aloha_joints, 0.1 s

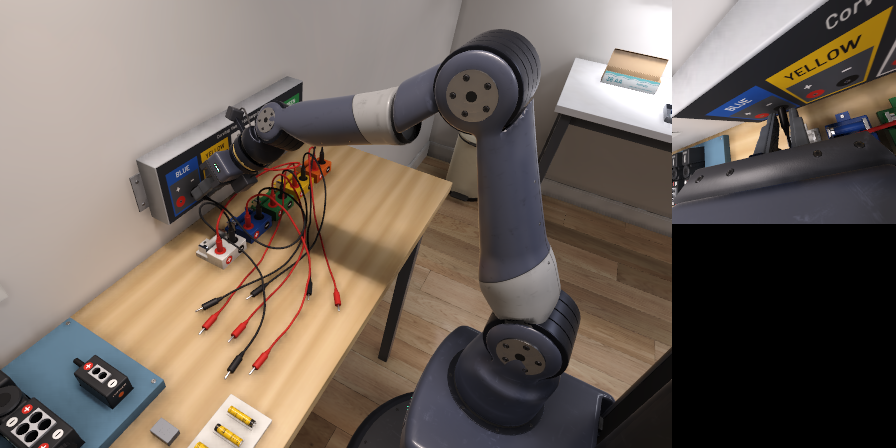R joints 3 32 81 37 31 157, 669 37 119, 64 27 -72, 2 -94 -34, 17. Torso joints 361. Base. Camera 146 486 625, 35 -67 -66, -86 -51 7
[0.052, 0.562, 1.416, 0.640, 0.536, 2.740, 0.16, 0.361, 0.000, 0.000, 0.000]

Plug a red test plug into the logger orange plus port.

[0.053, 0.548, 1.421, 0.643, 0.523, 2.739, 0.23, 0.361, 0.000, 0.000, 0.000]
